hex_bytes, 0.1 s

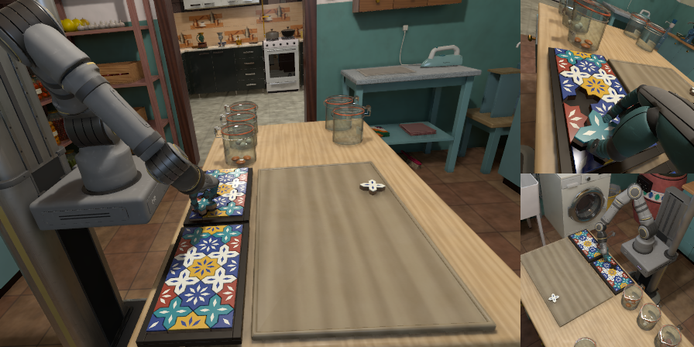R -174 395 660, -26 93 27, 71 -1 70, 16, tips 13 19 105, 13 59 105, 5 38 54. Base. Camera 1223, -4 44 90, 100 8 0

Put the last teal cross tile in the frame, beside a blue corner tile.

8027FD80F800800800FD4800800800800800800800800800800800800
